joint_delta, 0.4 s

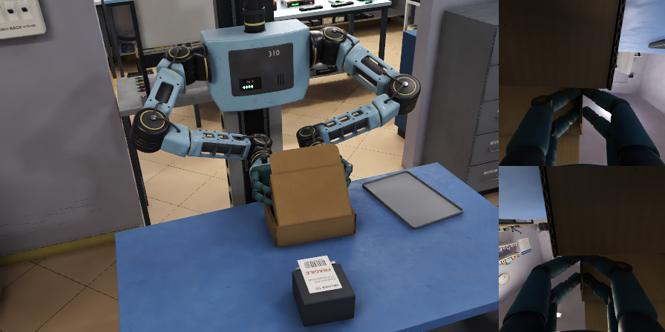R joints 73 31 -111 118 -22 -98 21, 528 -89 833, 99 -10 -6, 10 99 5, 0, tips 19 -8 130, 19 6 130, -19 7 130, -19 -7 130. L joints 66 35 -104 119 -28 -89 16, 535 83 833, 100 1 -6, -1 100 -5, 0, tips 18 6 131, 19 -7 131, -19 -7 130, -19 7 130. Torso joints 549. Base. Camera 1437 -310 1461, -85 16 -50, 22 97 -7

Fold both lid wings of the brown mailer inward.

R504494471489470495513500t500510495i500487493m500488494r500514493 L494501482490460501510500t500490495i500515493m500512494r500487494 B500500500
